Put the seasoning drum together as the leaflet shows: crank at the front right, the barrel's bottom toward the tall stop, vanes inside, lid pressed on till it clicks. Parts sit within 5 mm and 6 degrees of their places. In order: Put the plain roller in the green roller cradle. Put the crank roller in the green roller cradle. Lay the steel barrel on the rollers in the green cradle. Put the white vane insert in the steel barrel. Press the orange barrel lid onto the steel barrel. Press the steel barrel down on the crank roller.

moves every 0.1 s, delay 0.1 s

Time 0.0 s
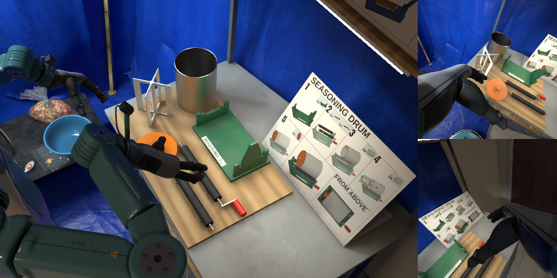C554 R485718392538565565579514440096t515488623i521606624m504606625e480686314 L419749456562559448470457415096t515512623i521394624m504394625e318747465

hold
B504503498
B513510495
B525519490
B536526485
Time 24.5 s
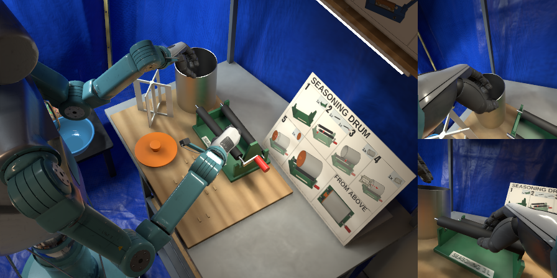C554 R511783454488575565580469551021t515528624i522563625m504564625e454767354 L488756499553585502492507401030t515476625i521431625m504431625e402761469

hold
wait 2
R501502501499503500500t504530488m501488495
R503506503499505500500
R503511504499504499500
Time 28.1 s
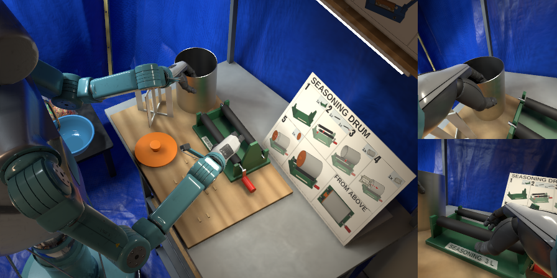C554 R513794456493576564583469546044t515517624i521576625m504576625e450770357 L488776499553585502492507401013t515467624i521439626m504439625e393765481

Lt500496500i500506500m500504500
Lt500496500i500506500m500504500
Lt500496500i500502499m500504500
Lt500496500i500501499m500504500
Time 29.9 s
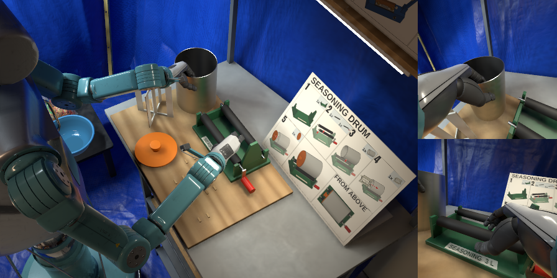C554 R513794456493576564583469546044t515517624i521576625m504576625e450770357 L488776499553585502493507401000t516458624i521446625m505446625e393765481

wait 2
R497489498t500497500i500503500m500503500 L502490507497499500500e505493510
R494477495t500491500i500509500m500509500 L505481515493498500500e512485520
R495466489501499501500t500487500i500512500m500513500 L508472523489497500500e517476530
R499459484503499503500t500490500m500510500 L509467526485496501500e520469535
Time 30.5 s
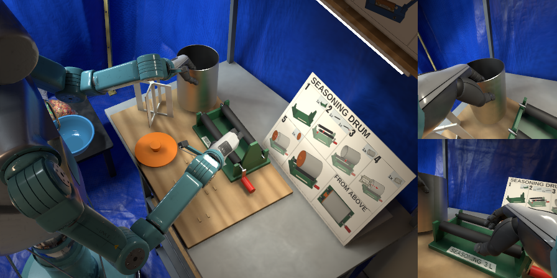C554 R511785453492576565583469546059t515510624i521584626m504584625e450770355 L490769504553585495495497400000t516458624i521446626m505446624e398759489

R506455480505499504500i500505500 L508466522483495500500e518469529
R513457476505498505500 L506471514483495500500e515474520
R522466474506498505500 L504476507483495499500e512478514
R532476474506498505500 L503478503483495499500e509481511
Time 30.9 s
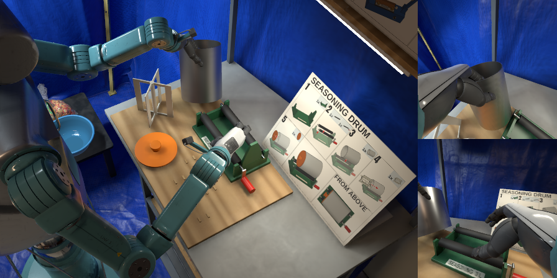C554 R516768444486570570584471546069t515505624i521589626m504589625e457765347 L493757510554581478503472404000t517458624i521446626m505447624e405748498

R539487475506498505500 L502480501483495499500e508482510
R541496477506498505500 L501482501483495499500t501472486i498522489e506484510
R535510487506499505500 L500485500482494498500e503488510
R526520497505499504500 L499488499482494497500e500491509
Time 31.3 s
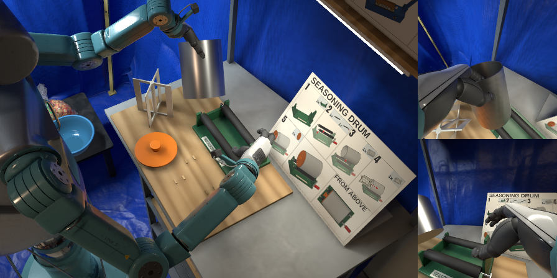C554 R532766435479563575585473546069t515505624i521589626m504589625e465758346 L494749510558572462509448415000t517458624i521446626m505446625e407741503

R513522506503499503500 L499490499483495497500e497494509
R503517510 L499491498483495496500e496495508
R496513511 L498492497483494496500e495497508
R494508510 L498492497483494497500e495498508
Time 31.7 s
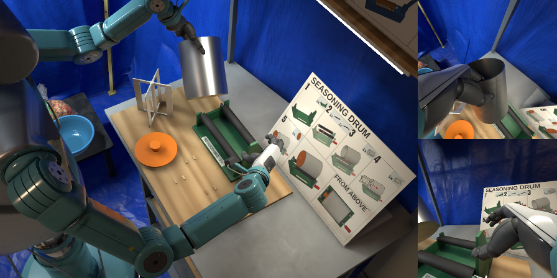C554 R535773439477560577585474546069t515505624i521589626m504589625e466759352 L494745508565557450513427433000t516458624i521446626m505446625e405739506

R495505507 L499492497482495497500e495499507
R498502504 L500492497482495496500e494501506
L501494494483495495500e494505502
L502497491483495495500e494508499
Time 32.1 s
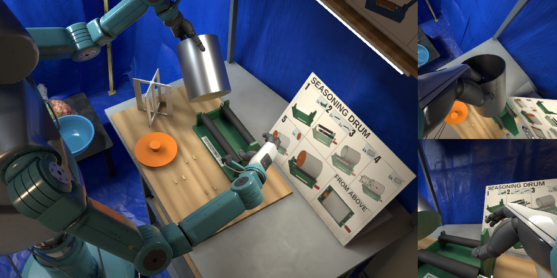C554 R534775441477560577585474546069t515505624i521589626m504589625e465760353 L495742506572540443513412455000t516458624i521447625m505445625e403740508

L504500489483495494500e493510498
L506501488483495493500e493513495
L506502487483494493500e495515491
L507502486483494494500e494514491
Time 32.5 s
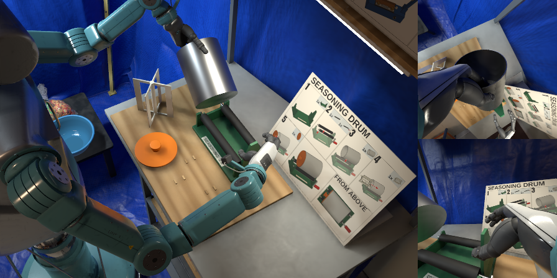C554 R534775441477560577585474546069t515505624i521589626m504589625e465760353 L497742501579518442507402479000t515459624i521448625m505445625e401745506

L508502484483495493500e493513493
L510504482484495493500t503470485i498519491m500512494e491514494
L513510476484495492500e491515492
L517514470484495492500e492516488
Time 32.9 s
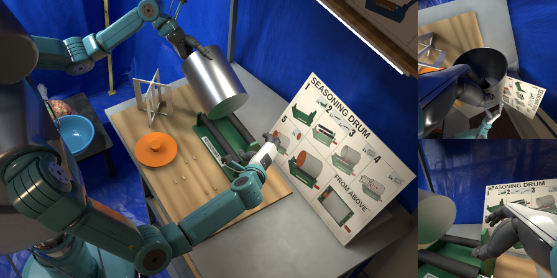C554 R534775441477560577585474546069t515505624i521589626m504589625e465760353 L502743493585496447498400503000t515460624i522448625m505445625e398751503

L519516466484495492500e497518479
L519517466485495492500e501519472
L517517471489496494500
L513515478494498496500
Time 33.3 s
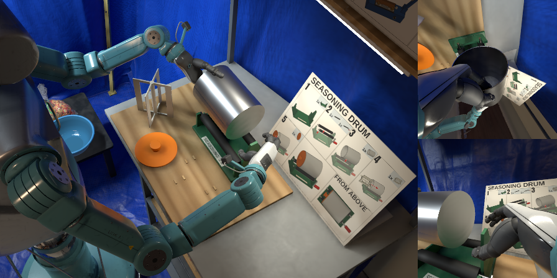C554 R534775440477560577585474546069t515505624i521589626m504589625e465760353 L510750480587478455487404523000t515460624i522448625m505445625e397758493

L507510487
L503505494t505469484i498517491
hold
L500499499499500500500
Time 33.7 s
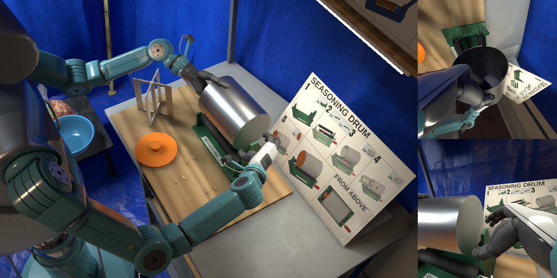C554 R534775441477560577585474546069t515505624i521589626m504589625e465760353 L512753476587476456486404524000t515460624i520448625m505444625e398759490

hold
L500499500499500499500
L500499500
hold
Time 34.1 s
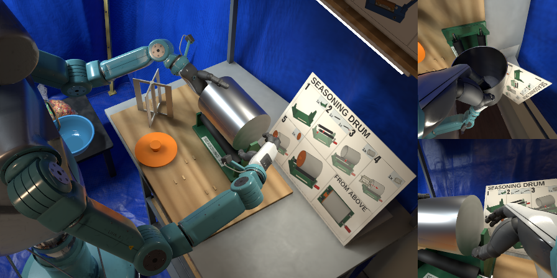C554 R534775441477560577585474546069t515505624i521589626m504589625e465760353 L512753476587476456486404525000t515460624i520448625m505444625e398759490

hold
L500503498499501499500
L502508497499503499500
L503512496499505500500e502496504
L503513496499505500500e502494508
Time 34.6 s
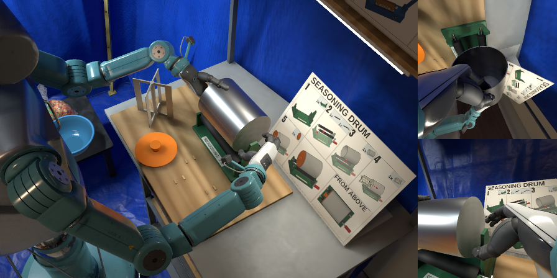C554 R534775440477560577585474546069t515505624i521589626m504589625e465760353 L513755475585475454486404525000t514460624i520448625m505444625e399758490

L501512498e500496505
L500509499e499500501
L500506500e500501499
L500504500
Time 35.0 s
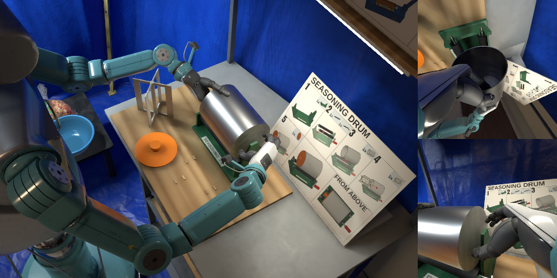C554 R534775441477560577585474546069t515505624i521589626m504589625e465760353 L513760474584475451487404526000t514460624i520448625m505444625e399757491

hold
hold
hold
Lt505473487i500513494m500509496
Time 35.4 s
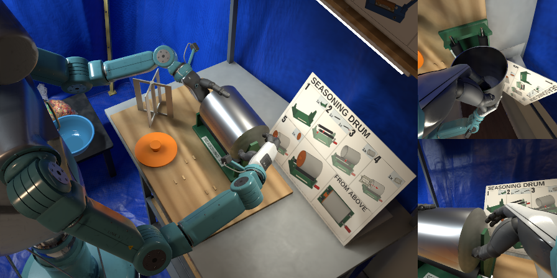C554 R534775440477560577585474546069t515505624i521589626m504589625e465759353 L513761474584475451487404526000t514460624i520448624m505445625e399757491

Lt498510500i499493501m501492499
Lt499511499i498493500
Lt500511499i497493500
L500500501501500500500t499515500i499493500m500490501
